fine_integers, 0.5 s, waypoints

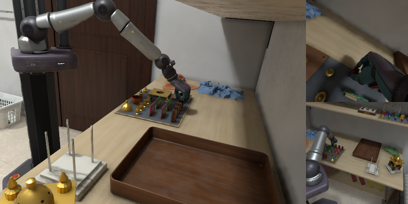R 451 624 65, -10 14 -99, 79 62 0, 7, tips 15 31 125, 15 62 126, 6 44 74, -10 40 66, -21 39 59. Camera 1263 -113 472, -77 52 -37, 53 84 8
45060,62376,6526,-13093,-26827,-1149,726,1514,3068,12500,1518,6236,12598,624,4351,7405,-999,3985,6623,-2148,3900,5949

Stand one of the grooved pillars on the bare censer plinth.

45153,62434,6557,-13133,-26778,-1174,0,1712,4866,11898,1827,4648,11969,631,4368,6865,-994,3980,6114,-2050,3952,5570
